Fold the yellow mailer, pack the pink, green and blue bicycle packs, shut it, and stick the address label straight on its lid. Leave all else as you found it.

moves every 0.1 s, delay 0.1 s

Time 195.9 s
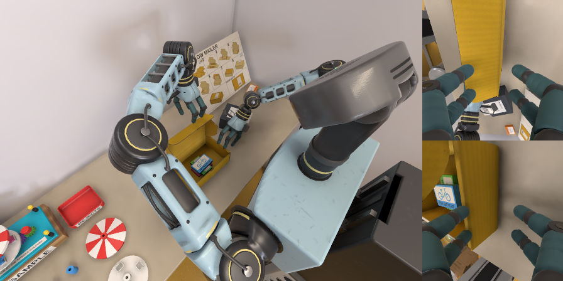C553 R521687388458581458556559558054t518464631i519534631m481534631r481463630e614613413 L484631379510599497428510569046t519531631i519469631m481469631r481531631e466577305

Rt500504500 L500501499
Rt500504501r500505501 L498511500499500498500
Rt500505501 L497523501496500496500
L500530498494500493500
Rr500505500 L505530494493500492500
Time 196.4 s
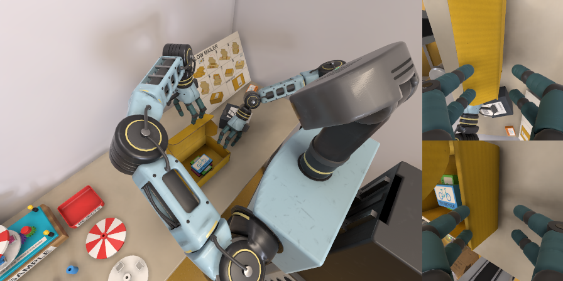C553 R521687388458580458556560558054t518464631i519534631m481534631r481464631e614613413 L483633380511599497428510569046t519531631i519469631m481469631r481531631e466580306

Rr500506500 L510527490493500492500
Rt500505499 L512525488493500492500
Rr500506500 L513523487494500493500
Rr500506500 L513522486
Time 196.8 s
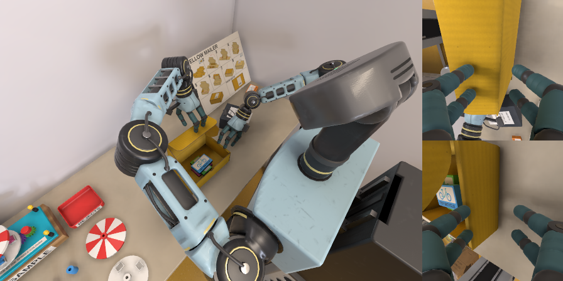C553 R521686388458580458556560558053t518465632i519534631m481534631r481465631e614613413 L486644377521597487430524567047t519531631i519469631m481469631r481531631e465586308

Rt501505500 L514519485502500502500
Rr500506500 L516516484508500509500i500500499e492485484
Rr500507500 L516513484512500513500
L515513484513500514500
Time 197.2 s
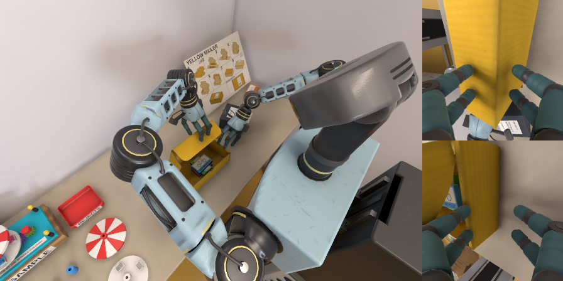C553 R521687388458580457556560558052t519465631i519534631m481534631r481465631e614613413 L491651372521597487430524567047t519531631i519469631m481469631r481531631e462586306

L514513486513500513500
L512513487512500512500
Rt500505499 L509509490509501509500i500500501
Rr500507499 Li500501501
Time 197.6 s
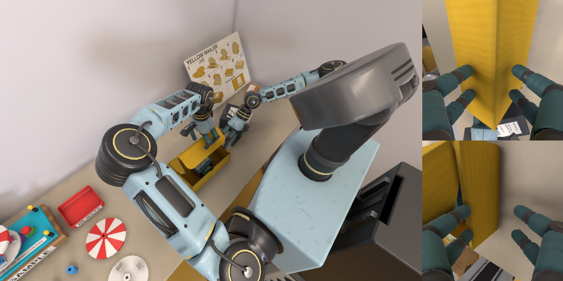C553 R521686388458580457556560558052t519466631i519534631m481534631r481465631e614613413 L496656368504600503428501569047t519531631i519468630m481469631r481531631e461579300

L501502498
hold
Rt499504500
hold
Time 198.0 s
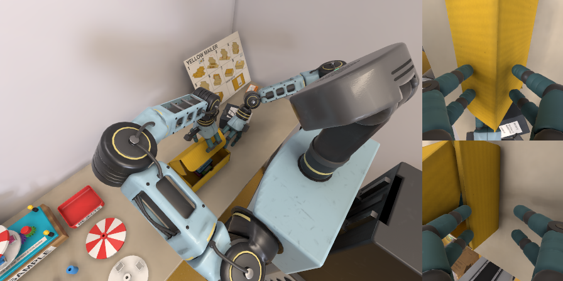C553 R521686388458580457556560558051t519466631i519534631m481534631r481466631e614613413 L497657367500600507428495570047t519531631i519468631m481469631r481531631e462577299

L501504498502500502500
Rr500507500 L505511494507499507500
L508518491511499512500
L510522490513500514500
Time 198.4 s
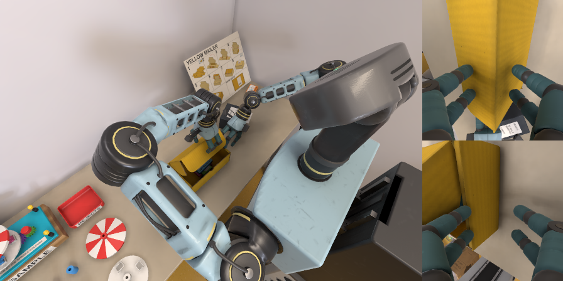C553 R521686388458580458556560558052t518466631i519534631m481534631r481465631e614613413 L497658366498600509428492569047t519531631i519468631m481469631r481531631e462576299

L509523491513500514500i500502501
L508523492512500513500
L506523493512500512500
L506522493512500512500m500501500
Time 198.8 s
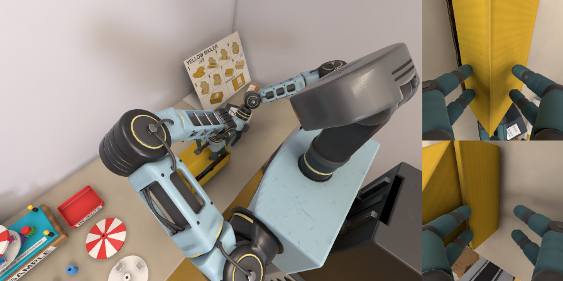C553 R521686388458580458556560557052t518466631i519534631m481534631r481466631e614613413 L500666363481595524431470566048t519531631i519468631m481468631r481531631e469570302

Rr500508500 L505521494512500512500i500503500
L505519494511500512500
Rt500504501 L504514495509500510500e516508518
L502508497506500506500i500504500m500502500
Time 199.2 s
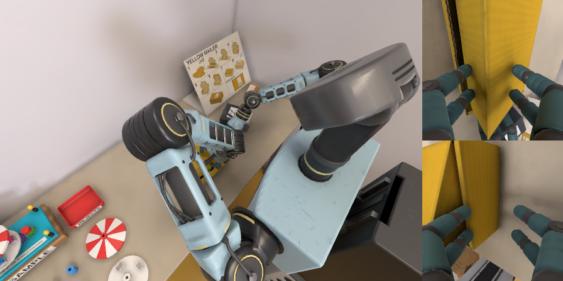C553 R521686388458580458556560557052t518466631i519534631m481534631r481466631e614613413 L502673361468587537437451561048t519531631i519468632m481468631r481531631e478569309

Li500504499
hold
hold
L500502499496500495500
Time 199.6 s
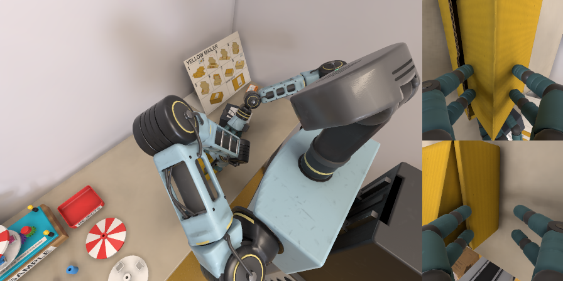C553 R521686388458580458556560557052t518466632i519534631m481534631r481466631e614613413 L503675361464584542440445558047t519532631i519469631m481469631r481531631e480571311

Rt501503499 L502503497491500490500t499499500
L504505495488501487500
Rr500508499 L505507494487501486500t499498499
L507510493486500485500i500502500m500499500r500499500
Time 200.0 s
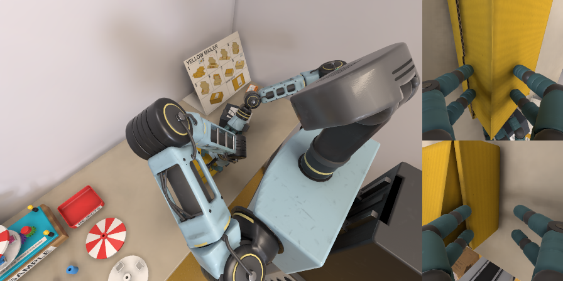C553 R521686388458580457556560557052t519466631i519534631m481534631r481466631e614613413 L504676360471589535436455562047t518533631i519469631m481469631r481532631e476572309

Rt500503500 L508512493487500485500t500497499i500499500m500499500
L508514493489500487500t500496500i500498500
L506514495492500490500
L503514496494500493500t501497500
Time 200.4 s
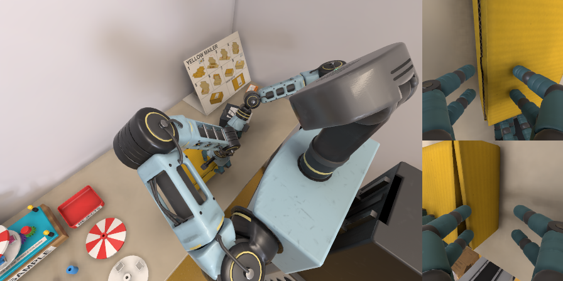C553 R521686388458580457556560557052t519466631i519534631m481534631r481466631e614613413 L506679357485597521431475567046t518533631i519471631m481469631r481532631e470577308

R501502499 L501512497496500495500
R502490501501501498500 L500508498
R505477504502503497500 L499506498
R507469509503508496500t499500500r500503500 L497497498499501498500
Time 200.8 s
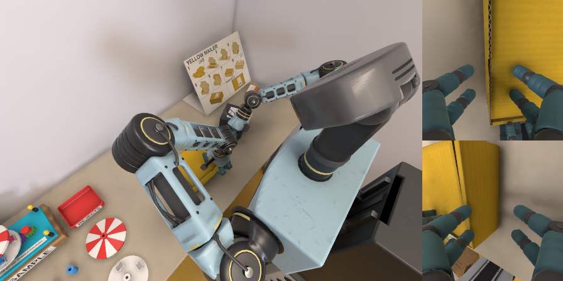C553 R521686388458580458556560557051t519467631i519534631m481534631r481467631e615613413 L508682356492599515429484569046t519532630i519469631m481469631r481531631e468580308

R511469512504513494500t500498500r500496500 L494486497499502497500t500496501e492493488
R513473514504516493500t500497500r500494500 L486480495501506496500t500497501e486490478
R515476514504517493500 L479477494502511496500t500500501
R515478514504517493500 L471479492503516496500t500502500
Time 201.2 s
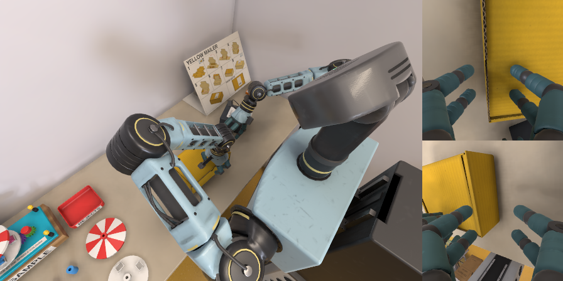C553 R524676392458584466567553551051t519467631i519534631m481534631r481469631e621610410 L506679356495599514431486571043t519529631i519469631m481469631r481531631e466578305

R513480513504516494500 L464480491504519496500
R509487509503511495500 L460480490504521495500
L460482491504521495500t500501500
R502498500500502499500 L472487493503515496500
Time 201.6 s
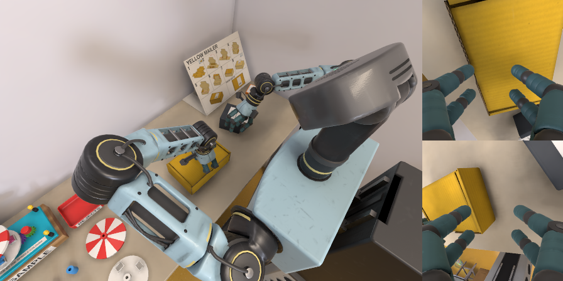C553 R529669397459589478579546540052t519466631i519534631m481534631r481467631e627608407 L494672354504598519447486584045t519531631i519469631m481469631r481531631e455578290

L486494496
L497498498500503500500
hold
R500500499
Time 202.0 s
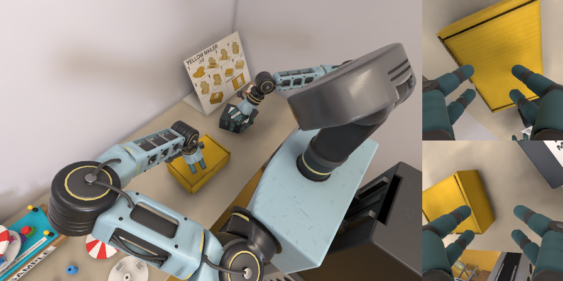C553 R530668398460589479580546538052t519466631i519534631m481534631r481467631e628608406 L487669352510597520458486590046t519531631i519469631m481469631r481531631e450580281

B499500500
B491500500
B477500500
B461499500
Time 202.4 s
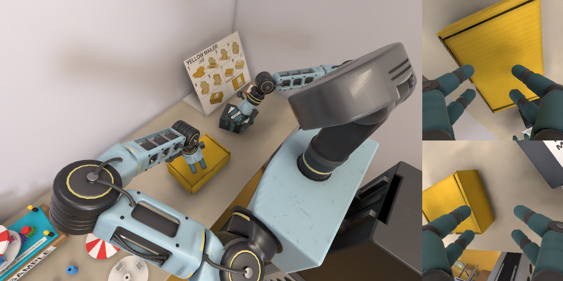C553 R530669397460589479581545538052t519466631i519534631m481534631r481467631e628608406 L488669352510598519458486590046t519531631i519469631m481469631r481531631e451580280

B450499500
B446499500
B448499500
B456499500
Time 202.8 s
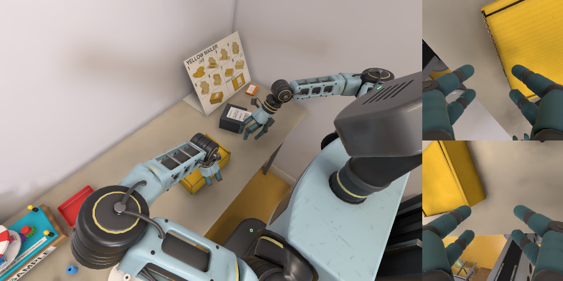C553 R546668384459589479580546538052t519466631i519534631m481534631r481467631e643608393 L504668339509598520458486590046t519531631i519469631m481469631r481531631e466579268

B470500500
B487500500
hold
hold
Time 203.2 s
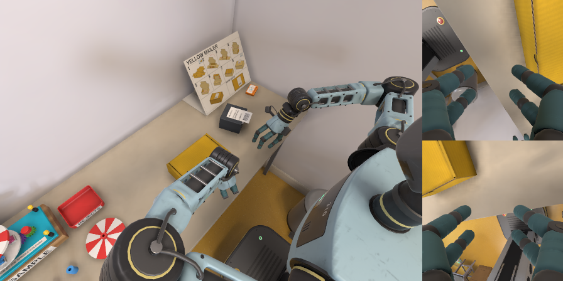C553 R556668375459589479580546538052t519466631i519534631m481534631r481467631e653608384 L514668329509598520458486590046t519531631i519469631m481469631r481531631e476580259

hold
hold
hold
hold
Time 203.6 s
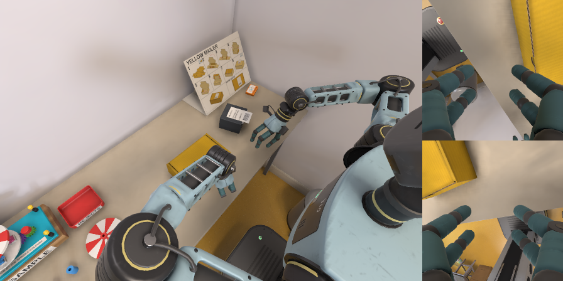C553 R555669376460589479580546538052t519466631i519534631m481534631r481467631e653608385 L513669331510598519458486590046t519531631i519469631m481469631r481531631e476580259

hold
hold
hold
R500499498
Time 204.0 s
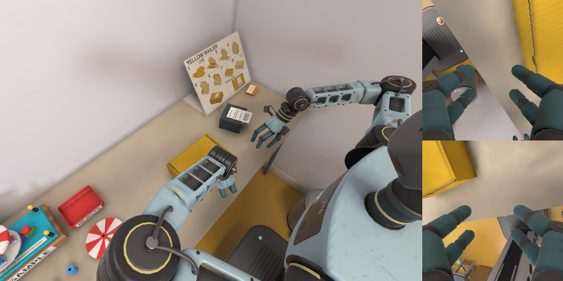C553 R555669376460589479580546538052t519466631i519534631m481534631r481467631e653608385 L513669331510598520458486590046t519531631i519469631m481469631r481531631e476580259

R499499498501499500500
R497499497501498500500
R495499497501497501500
R493498495501496501500
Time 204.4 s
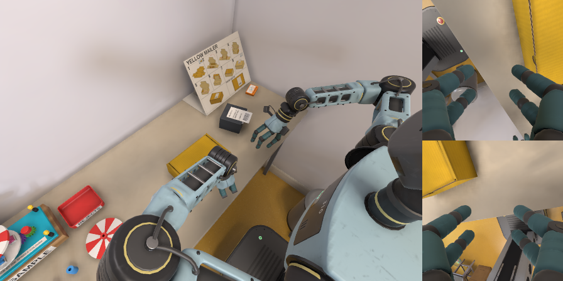C553 R555669376460589479580545539052t519466631i519534631m481534631r481467631e652608385 L513668331509598520458486590046t519531631i519469631m481469631r481531631e476580259

R492498494501495502500e493505504 Le500501501
R491498493501495502500e492507503
R489498492500495503500e490511503
R487497491500495504500e490511504
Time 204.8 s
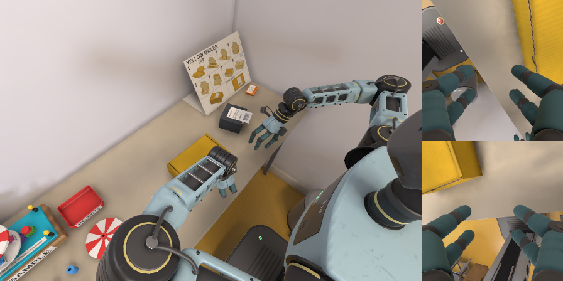C553 R552668374460589478577546543052t519466631i519534631m481534631r481467631e650609386 L513669331509598520458486590046t519531631i519469631m481469631r481531631e476580259

R486496490499495505500e491514503
R486496491498495506500e493519501
R486496492497497507500e495523499
R488496495497498507500e498525497
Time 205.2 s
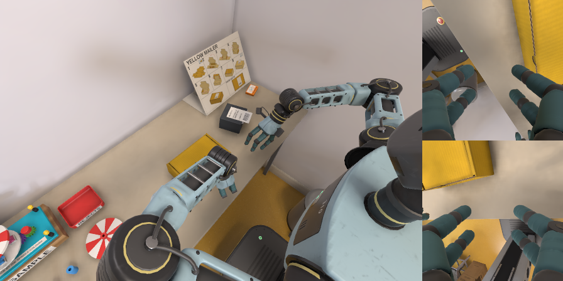C553 R548667372457587475572550548052t519466631i519534631m481534631r481467631e647614388 L513669331509598520458486590046t519531631i519469631m481469631r481531631e476580259

R490496498497501508500e501525494
R493496503496502508500e505524492
R497497508496505507500e508524489
R502498513496506506500e511523486
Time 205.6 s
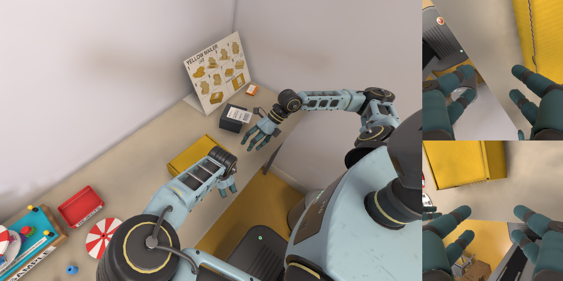C553 R543666371450581470566558547052t519466631i519534631m481534631r481467631e647622386 L513669331509598520458486590046t519531631i519469631m481469631r481531631e476580259

R506500518497508505500e514521484
R512502522498510504500e517519481
R516504525499511503500e519516480
R521505527500511502500e520511480
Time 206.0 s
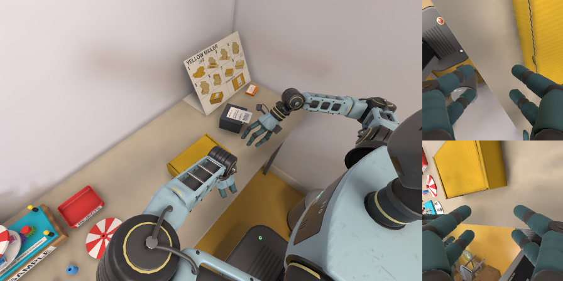C553 R544665377442576472566565538052t519466631i519534631m481534631r481467631e652629381 L513669331510598520458486590046t519531631i519469631m481469631r481531631e476580259

R523506527501511500500e520507481
R525506526501511499500e518503482
R525505524502510498500e517500484
R524505521502509498500e515498486
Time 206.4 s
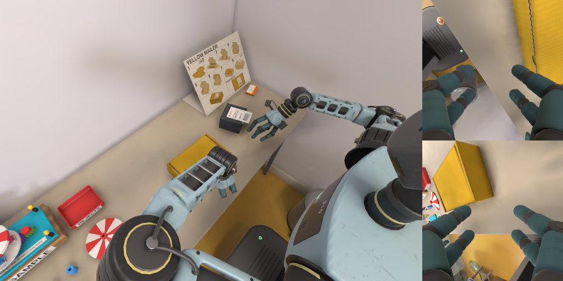C553 R551667385438575478569566530052t519466631i519534631m481534631r481467631e659633373 L513669331510598520458486590046t519531631i519469631m481469631r481531631e476580259

R521504517502507498500e512496489
R517503513502505498500e509496492
R512501508501504498500e506496495
hold
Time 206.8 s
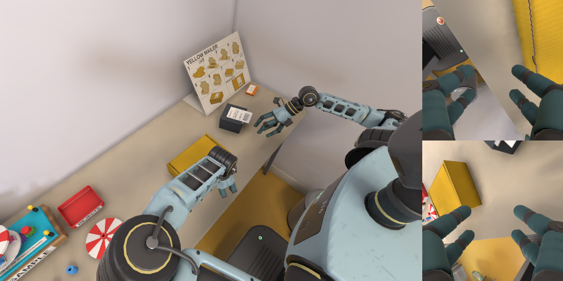C553 R560669394437577487573564524052t519466631i519534631m481534631r481467631e664633368 L513668331510598520458486590046t519531631i519469631m481469631r481531631e476580259

R503500500
hold
R500499499
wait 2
R504501510500509509500t500512500i500488500m500488500r500511500 L483498501506510502500t500488500i500511500m500512500r500488500
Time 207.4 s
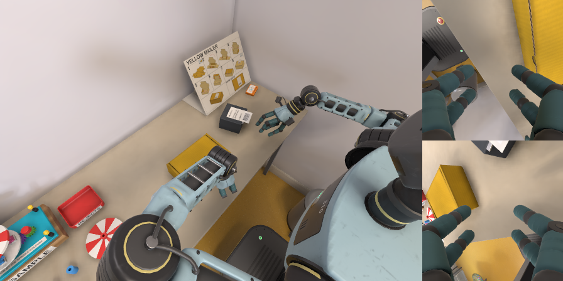C553 R561670395438578488574563522052t519466631i519534631m481534631r481467631e664632368 L513669331509598520458486590046t519531631i519469631m481469631r481531631e476580259

R509504521500518517500 L466497504511519503500
R514506530499525523500t500512500i500488500m500488500r500512500 L453496505515526505500t500488500i500512500m500512500r500488500
R515507531499527524500t500504499i500494499m500495499r500505499 L450496505516528505500t500496499i500506499m500506499r500494499
R514508532499527524500t500511497i500484495m500484495r500516495 L448496506516528506500t500489496i500516495m500516494r500483494
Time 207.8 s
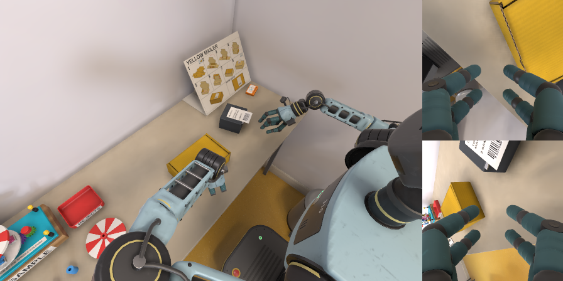C553 R563670401425567499566574510030t519477631i519524631m481523631r481476631e667640357 L504668332511595527475476594024t519520631i519479631m481479631r481521631e473583252

R512509531500526525500t500503499i500496499m500496499r500503499 L448497507516528506500t500497499i500503499m500504499r500496499
R507512529501523526500t500508498i500488497m500488497r500512497 L448497507516528506500t500493498i500510497m500511496r500489496
R503516525502520527500t500496502i500505503m500505503r500495503 L449496506517528506500t500502501i500499501m500499501r500501501
R495523519504514528500 L449496506517528506500t500504502i500495503m500495503r500506503
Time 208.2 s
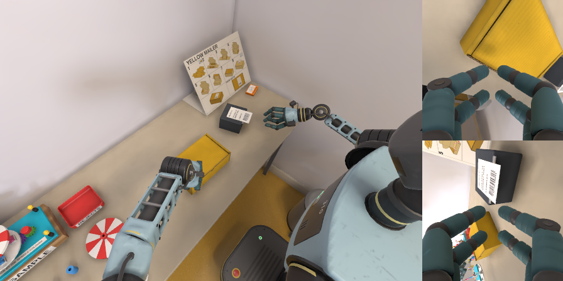C553 R567672411413545521545589494015t519484629i519515629m481515629r481485628e664652340 L488667335517591539505460591009t519513629i519488629m481488629r481511629e469593241

R488527513507508527500 L451496506516527505500i500493503
R479526510508503523500i500504501 L466498504512519504500
R474521509507501518500i500502500 L483499502
R480512506505500511500m500501500 Lr500501500
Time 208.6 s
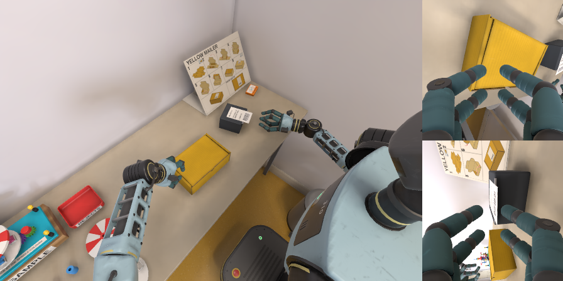C553 R564681419407511536510599496022t519480631i519519631m481519631r481481631e647667330 L470665338528583549537444574016t519516631i519484631m481485631r481516631e468602238

Lm500499500
hold
hold
hold
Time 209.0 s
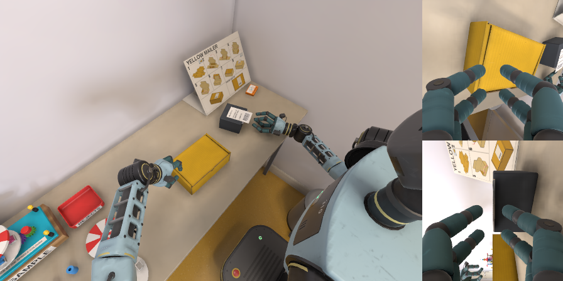C553 R559683421407500536500600501023t519480631i519520631m481520631r481481631e638671330 L469665339528582550540442572017t519517631i519483631m481484631r481517631e468603238

hold
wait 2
L502499500
hold
hold
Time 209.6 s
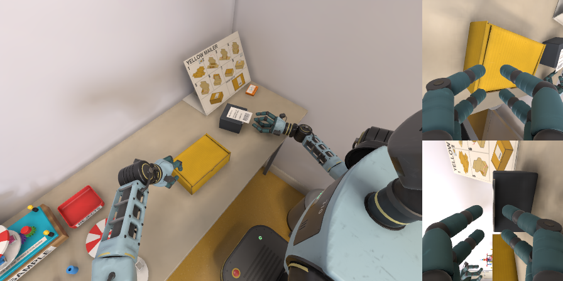C553 R559683421407500536500600501023t519480631i519520631m481520631r481481631e638671330 L469665339528582550540442572017t519517631i519483631m481483631r481517631e468603238

L501500500
hold
hold
R493500502t500503499i500496499m500496499r500504499
R486500504t500508497i500488496m500488496r500512496
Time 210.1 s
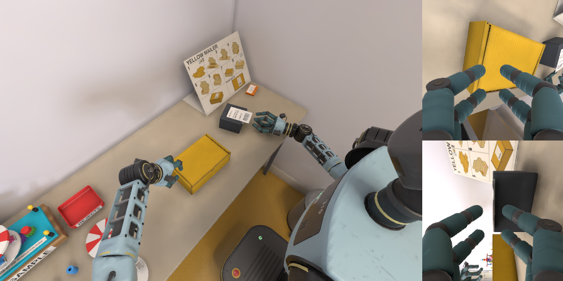C553 R559683421407500536500600501023t519480631i519520631m481520631r481481631e638671330 L469665339528582550540442572017t519517631i519483631m481483631r481517631e468603238

R481499506t500503499i500495499m500495499r500505499
R481499506t500507498i500488496m500488496r500511496
R487499504t500500501i500499500m500499500r500501500
Rt500504499i500493498m500493498r500507498
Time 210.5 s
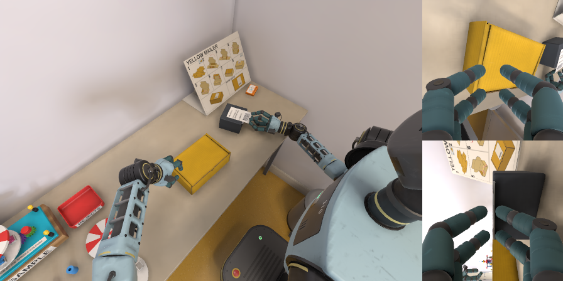C553 R553684423407500536500600501009t519486629i519512629m481511629r481489629e635672333 L469665339528582550540443572017t519517631i519483631m481483631r481517631e468603238

Rt500496502i500507503m500507503r500493503
hold
hold
Ri500504501m500504501
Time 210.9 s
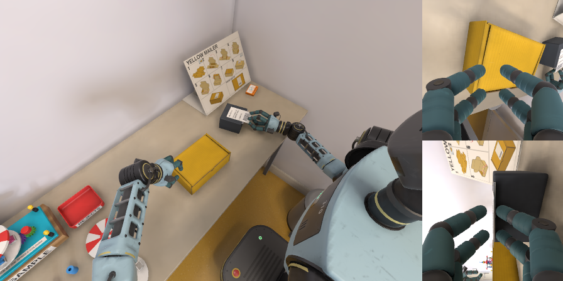C553 R552683423407500536500600501013t519485631i519514630m481513630r481486630e634672334 L469665339528582550540442572017t519517631i519483631m481483631r481517631e468603238

hold
hold
R500500499
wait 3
Rt500505500i500495500m500495500r500505500
hold
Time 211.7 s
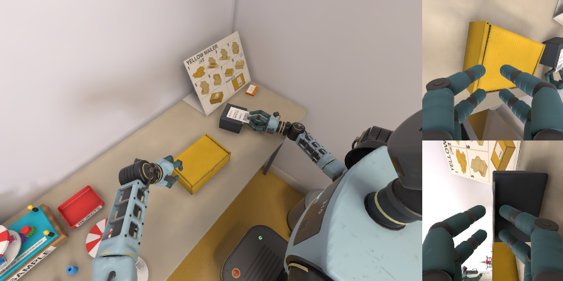C553 R551684423407500536500600501016t519484631i519516631m481516631r481484631e634672334 L469665339528582550540442572017t519517631i519483631m481483631r481517631e468603238

Rt500505500i500495500m500495500r500505500
Rt500505500i500495500m500495500r500505500
Rt500505500i500495500m500495500r500505500
Rt500505500i500495500m500495500r500505500
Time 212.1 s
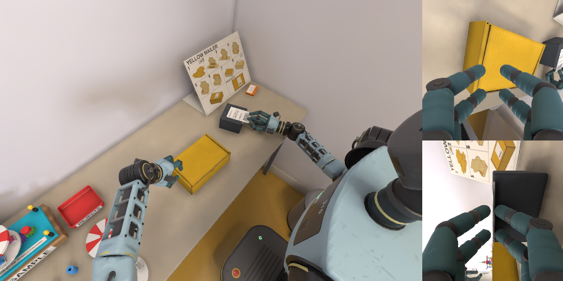C553 R551684423407500536500600501005t519490631i519511631m481511631r481490631e634672334 L469665339528582550540442572017t519517631i519483631m481483631r481517631e468603238

Rt500504500i500495500m500495500r500505500
Rt500504498i500494497m500495497r500506497
Rt500508495i500488493m500488493r500512493
Rt500512493i500481489m500481489r500519489
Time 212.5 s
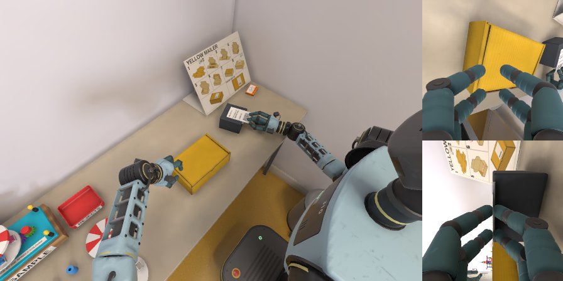C553 R552684423407500536500600501000t519494631i519507631m481507631r481494631e634672334 L469665339528582550540442572017t519517631i519483631m481483631r481517631e468603238

Ri500482490m500483490r500517490
Ri500483491m500483491
R503497498t500510495
R506494497
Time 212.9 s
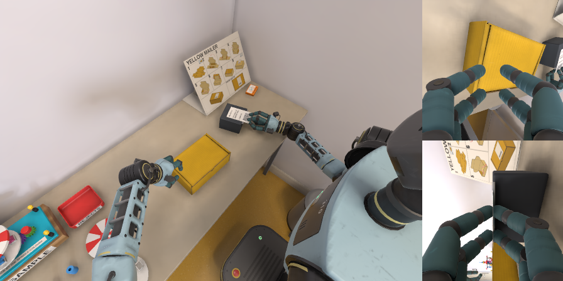C553 R551684424407500536500600501000t519495630i519506630m481506630r481495630e634672334 L469665339528582550540442572017t519517631i519483631m481483631r481517631e468603238

R510489496
R513483495
R511477494
R507470495499500499500
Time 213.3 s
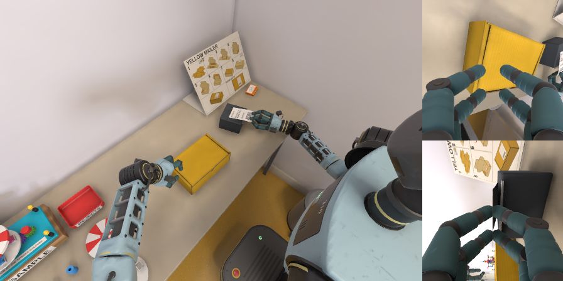C553 R554680422407500537501600501000t519495630i519506630m481506630r481495630e637671333 L469665339528582550540442572017t519517631i519483631m481483631r481517631e468603238

R502462493498500496500
R496454489497500492500e540478519
R493458486497500492500
R494473489
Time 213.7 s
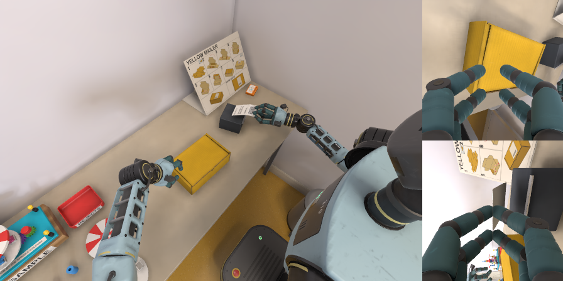C553 R555667420407508537507600498000t519495630i519506630m481506630r481495630e647667335 L469665339528582550540442572017t519517631i519483631m481483631r481517631e468603238

R497488494
hold
hold
hold
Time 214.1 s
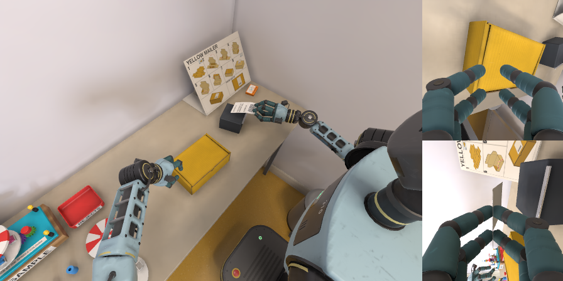C553 R553662418408511536510599496000t519495630i519506630m481506630r481495630e653663339 L469665339528582550540443572017t519517631i519483631m481483631r481517631e468603238

Re507494507
Re517482517
R500499499e524473525
Re524469527
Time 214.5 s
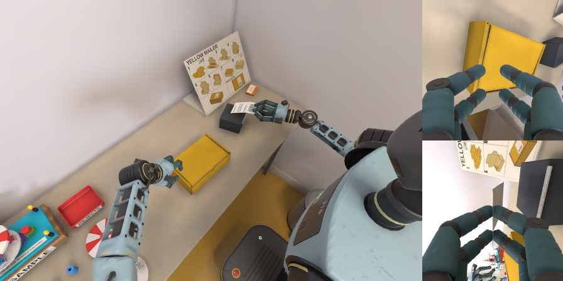C553 R553662418407510536510599497000t519495630i519506630m481506630r481495630e656660341 L469665339528582550540442572017t519517631i519483631m481483631r481517631e468603238

Re520471525
R499500498e516472523
R486500484500504498500
R471498467499508498500
